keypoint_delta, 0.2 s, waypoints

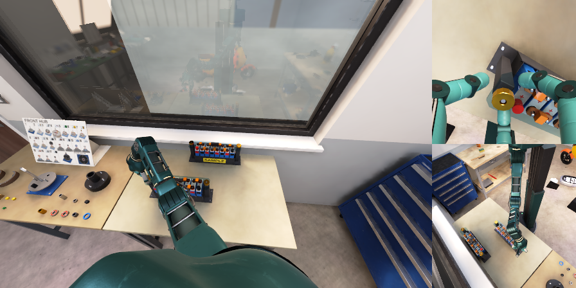R -351 645 401, 0 100 0, 100 0 -8, 47, tips 0 -30 152, 25 15 152, -32 19 154. Base. Head 34 46. Camera 1651, 0 72 70, 100 0 0

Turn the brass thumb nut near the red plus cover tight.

R505500488502500500493501501t500500500i500499500m506497498 B500500500
